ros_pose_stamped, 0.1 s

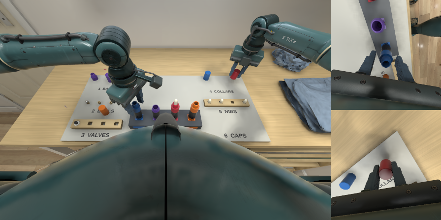R 575 -334 63, 0 0 -100, -41 -91 0, 28. L 345 102 124, 0 -1 -100, -89 46 -1, 46. Base. Head 0 57. Camera 99 0 479, 54 0 -84, 0 -100 0
right_pose: {position: {x: 0.5747, y: -0.3343, z: 0.0628}, orientation: {x: -0.978, y: 0.207, z: 0.000, w: 0.002}}
right_gripper: {position: 0.0276}
left_pose: {position: {x: 0.3448, y: 0.1020, z: 0.1238}, orientation: {x: 0.521, y: -0.853, z: 0.006, w: 0.001}}
left_gripper: {position: 0.0463}
base: {forward: 0.0000, left: 0.0000, turn_left: 0.000}
head: {pan: 0.002, tilt: 0.999}

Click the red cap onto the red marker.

right_pose: {position: {x: 0.5476, y: -0.2994, z: 0.0888}, orientation: {x: -0.983, y: 0.182, z: 0.000, w: 0.002}}
right_gripper: {position: 0.0000}
left_pose: {position: {x: 0.3448, y: 0.1020, z: 0.1258}, orientation: {x: 0.625, y: -0.781, z: 0.006, w: 0.001}}
base: {forward: -0.0003, left: -0.0001, turn_left: 0.000}
